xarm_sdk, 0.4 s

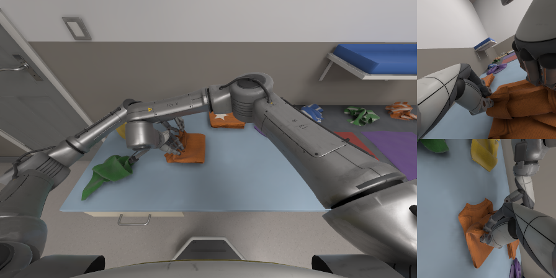R 511 140 835, 0 -54 -84, 93 32 -20, 0, tips 17 44 135, 22 59 135, 8 57 136, -11 51 131. L 655 143 835, 1 -55 -84, -31 79 -52, 0, tips 16 -36 134, 25 -52 135, 7 -53 137, -11 -52 131. Base. Head 0 48. Camera 135 3 1342, 67 0 -75, 0 -100 0
right.set_servo_cartesian([510.8, 140.4, 835.0, -166.6, 30.2, 115.8])
right.set_gripper_position(0)
right.move_thumb(17.4, 44.2, 134.7)
right.move_index(22.4, 59.3, 134.9)
right.move_middle(8.1, 57.5, 136.3)
right.move_ring(-11.1, 51.5, 131.4)
left.set_servo_cartesian([655.1, 143.0, 834.8, -147.9, -9.4, -164.7])
left.set_gripper_position(0)
left.move_thumb(16.2, -36.2, 133.9)
left.move_index(25.0, -51.8, 135.0)
left.move_middle(7.3, -53.1, 136.6)
left.move_ring(-11.4, -51.6, 131.3)
base.move(0.0, 0.0, 0.0)
head.move(-0.1, 48.0)

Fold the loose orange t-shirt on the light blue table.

right.set_servo_cartesian([510.6, 142.8, 814.9, -166.4, 30.3, 115.8])
right.move_thumb(23.3, 86.0, 110.9)
right.move_index(21.2, 37.6, 124.6)
right.move_middle(5.7, 42.7, 128.8)
right.move_ring(-11.1, 51.9, 131.2)
left.set_servo_cartesian([654.9, 145.1, 815.1, -147.8, -9.4, -164.7])
left.move_thumb(22.2, -78.2, 112.8)
left.move_index(18.1, -29.1, 123.0)
left.move_middle(5.6, -39.1, 128.3)
left.move_ring(-11.4, -52.3, 131.3)
